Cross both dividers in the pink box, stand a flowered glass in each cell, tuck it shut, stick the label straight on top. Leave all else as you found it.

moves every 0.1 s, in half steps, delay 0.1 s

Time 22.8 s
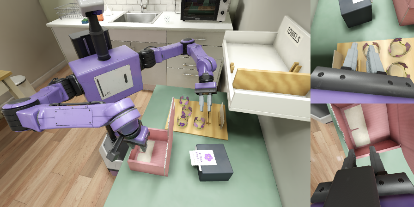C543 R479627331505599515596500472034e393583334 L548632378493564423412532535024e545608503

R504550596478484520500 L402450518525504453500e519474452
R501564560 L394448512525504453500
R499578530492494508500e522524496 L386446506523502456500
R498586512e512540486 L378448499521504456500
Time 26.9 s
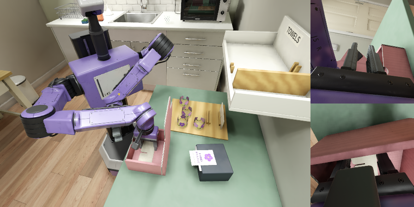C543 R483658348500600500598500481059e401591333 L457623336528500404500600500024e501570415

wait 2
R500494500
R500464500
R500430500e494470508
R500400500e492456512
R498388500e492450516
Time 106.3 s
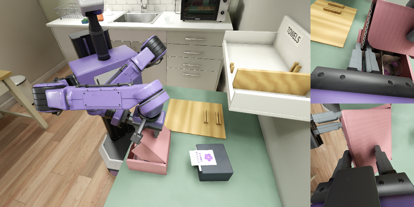C543 R486617338486597520597517484055e412576344 L481629358589545487486498401010e493571412

R498502500500500498500 L466514583e488472516
R490512502498500484500 L482500582e496464524
R480524506493500470500 Le498472520
R472534507493500456500
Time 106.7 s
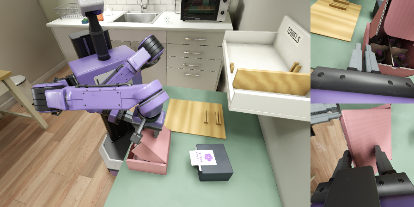C543 R486618338488597520597516484055e411576343 L475632367589544486486498401010e490569413

R468542507491498448500
R470544507491498446500 L500500502
R472546505491498446497
R476548504491500446496
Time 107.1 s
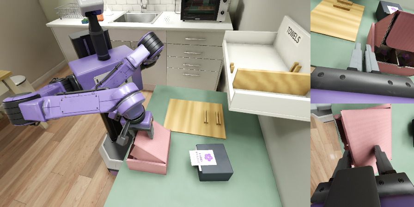C543 R481623339512598516598491484055e392580334 L475632370589545487486498401010e490568414

R478546504493500452500
R484532504495500470500
hold
R496508502500500498500
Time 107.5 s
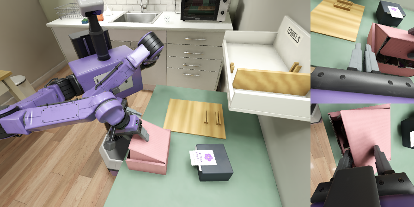C543 R478630339537592511592465485052e374589330 L475632370589545487486498401010e490568414

hold
R500502500500500502503
hold
R500502500
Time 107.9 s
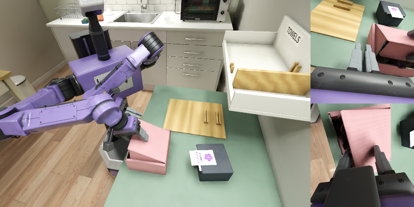C543 R478630339539592511592463485055e373590330 L475632370589545487486498401010e490568414

R502502500502500502497
Re504506498
hold
hold
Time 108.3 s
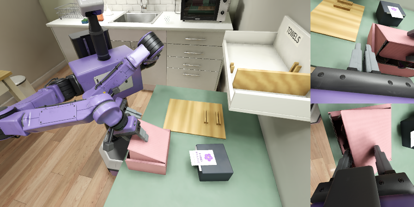C543 R477630339538592511592464485053e373589330 L475632370589544487486498401010e490568414

hold
R500500500500500500500
hold
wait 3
R500498500502500514500
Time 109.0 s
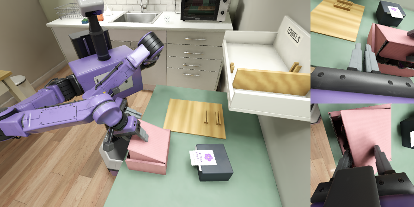C543 R477630339538592512592464485053e373590330 L475632370589545487486498401010e490568414

R498498502505500528500
R494494502507500542500
R490494502507500546515
R492496502505500536500
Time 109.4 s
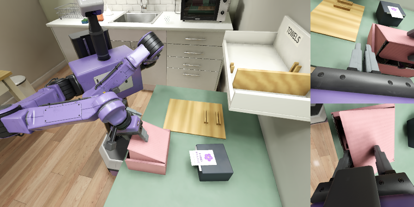C543 R477630339526596514596476484054e378587330 L475632370589544487486498401010e490568414

hold
hold
hold
hold
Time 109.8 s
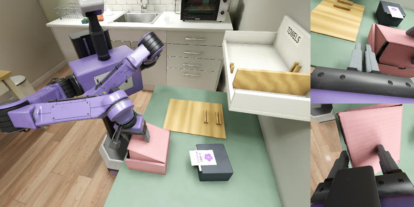C543 R476629339514598515598489484068e385583332 L475632370589545487486498401010e490568414

hold
R494500502504500516500
R488504502507502532500
R484512504509502544500
R486524504507500546500
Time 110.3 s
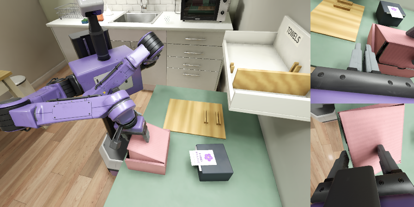C543 R475629340508598516598494484069e387582333 L475632370589544487486498401010e490568414

R488534502507500540500
R492540502505500530500
R494540502504500520500
R496534500
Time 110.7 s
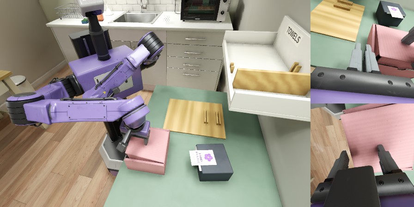C543 R474633340487597520597516483068e397580336 L475632370589545487486498401010e490568414

R498524500
R498512500
R500486498500502500500e500500500
R500466492500506500500
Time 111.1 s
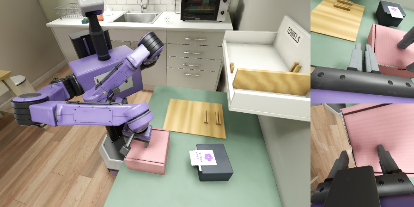C543 R473637340483596521597520484068e399581336 L475632370589545487486498401010e490568414

R504458476500516496500
R509462458498528490460 L504498500502502500500
R511472444498538486460 L520492496510510498500
R513480434498542484460 L542486487520522496500
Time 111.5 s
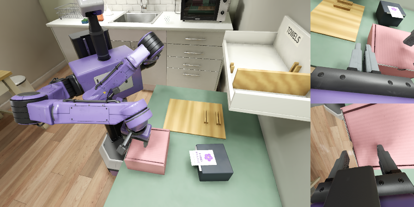C543 R474632337486597521596519477051e398579336 L475632370589545487486498401010e490568414

R515482430498544484472 L560482481528530493500
R515482430498544484500 L570480479532534493500
R515482430496546484500 L572480479534536493500
R515482430496546484500e482508492 L569480475534536493516
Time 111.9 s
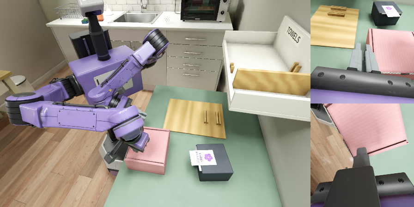C543 R476629327499598522589511456000e395579335 L482630368588544481474511404010e497565417

R513482428496546484500 L567482471536536491500
R513482432498544484500 L565486467534536491500
R509488450498532488500 L565490463536536491500
R505492470 L563494459534536493500
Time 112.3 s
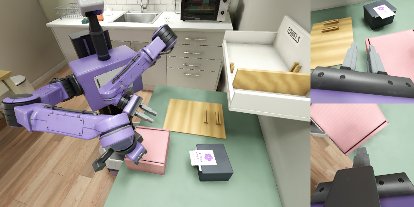C543 R478626316512597519577503436000e393580334 L493627364585545473457529414026e506564423

L563498453534536493500
L559502447534536493500
L557508441534536491500
L553512435534536491500
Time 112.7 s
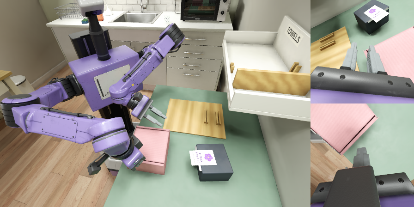C543 R479625313517597517571500430000e392580334 L503626357581548466444545431026e514565427

L551516429534536491500
L548520425534536491500
L546524421534536491500
L544528419534536491500
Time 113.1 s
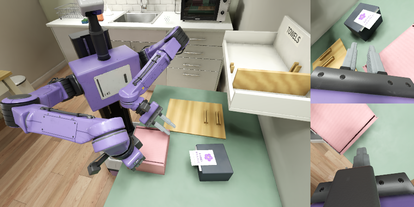C543 R479625313517597517571500430000e392580334 L511629347576552460435559452026e519568428

L542532419534536491500
L538534419534538491500
L534538419534538491500
L532538423532536491500
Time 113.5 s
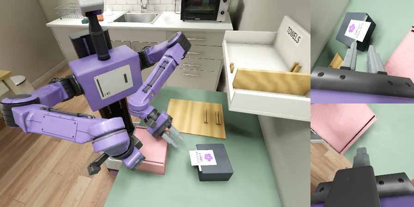C543 R479625313517597517571500430000e392580334 L518633334570556457431568477026e521574425

L523530444524526494500
hold
L504506486
hold
